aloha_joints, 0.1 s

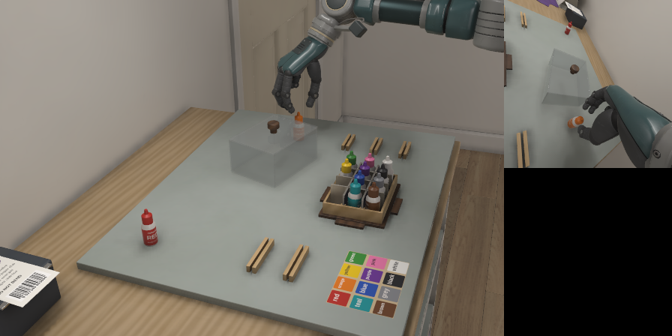R joints 73 62 -68 59 109 -69 -54, 615 -414 102, -1 2 -100, 70 71 1, 32, tips 15 23 124, 24 70 125, 6 70 125, -10 40 66, -21 39 60. Torso joints 632. Base. Camera 222 691 596, 37 -79 -48, -92 -40 -5
[1.282, 1.077, -1.182, 1.038, 1.908, -1.210, -0.946, 0.33, 0.015, 0.023, 0.124, 0.024, 0.070, 0.125, 0.006, 0.070, 0.125, -0.010, 0.040, 0.066, -0.021, 0.039, 0.060, 0.632, 0.000, 0.000, 0.000]

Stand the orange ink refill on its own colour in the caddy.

[1.281, 1.076, -1.181, 1.035, 1.904, -1.206, -0.949, 0.33, 0.015, 0.023, 0.124, 0.024, 0.070, 0.125, 0.006, 0.070, 0.125, -0.010, 0.040, 0.066, -0.021, 0.039, 0.060, 0.632, 0.000, 0.000, 0.000]
